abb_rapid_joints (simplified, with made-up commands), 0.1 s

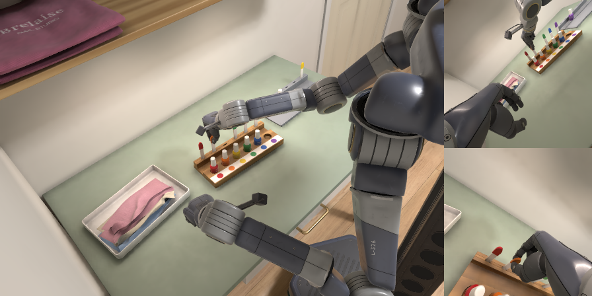R joints -18 46 -40 55 -15 -81 78, 602 32 100, 12 -4 -99, 89 -43 12, 0, tips 15 37 124, 17 53 126, 6 45 63, -10 43 56, -22 42 51. L joints 106 40 -82 108 69 -76 -39, 394 349 158, 8 -4 -100, -86 50 -9, 21, tips 15 -28 124, 23 -65 125, 6 -65 125, -10 -40 66, -21 -39 59. Torso joints 615. Base. Camera 64 702 895, 43 -57 -70, -84 -53 -8
T_ROB_R: MoveAbsJ [-18.0,46.5,-39.7,54.7,-15.0,-81.5,77.6], v10, fine, tool0;
T_ROB_R: g_MoveTo 0.0;
T_ROB_R: Set_thumb [15.4,36.8,123.6];
T_ROB_R: Set_index [17.4,53.1,125.8];
T_ROB_R: Set_middle [6.4,44.9,62.5];
T_ROB_R: Set_ring [-10.4,43.2,55.6];
T_ROB_R: Set_little [-21.8,41.6,50.9];
T_ROB_L: MoveAbsJ [106.0,40.0,-81.6,107.9,68.7,-75.9,-39.4], v10, fine, tool0;
T_ROB_L: g_MoveTo 21.4;
T_ROB_L: Set_thumb [14.8,-28.4,123.9];
T_ROB_L: Set_index [23.5,-64.7,125.2];
T_ROB_L: Set_middle [6.2,-64.8,125.1];
T_ROB_L: Set_ring [-9.8,-40.0,66.1];
T_ROB_L: Set_little [-21.5,-39.1,59.4];
Set_torso [615.0];
Set_base [0.0,0.0,0.0];

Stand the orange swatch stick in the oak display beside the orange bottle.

T_ROB_R: MoveAbsJ [-18.0,46.5,-39.7,54.6,-15.0,-81.4,77.6], v10, fine, tool0;
T_ROB_R: g_MoveTo 0.5;
T_ROB_R: Set_thumb [15.4,33.8,123.6];
T_ROB_R: Set_index [16.4,55.1,124.8];
T_ROB_R: Set_middle [6.4,44.9,62.4];
T_ROB_R: Set_ring [-10.1,42.7,55.7];
T_ROB_R: Set_little [-21.2,41.1,51.4];
T_ROB_L: g_MoveTo 21.5;
T_ROB_L: Set_thumb [14.6,-28.4,124.3];
T_ROB_L: Set_index [23.6,-65.5,125.1];
T_ROB_L: Set_middle [6.2,-65.4,125.0];
T_ROB_L: Set_ring [-9.8,-39.9,66.2];
T_ROB_L: Set_little [-20.9,-39.4,58.7];
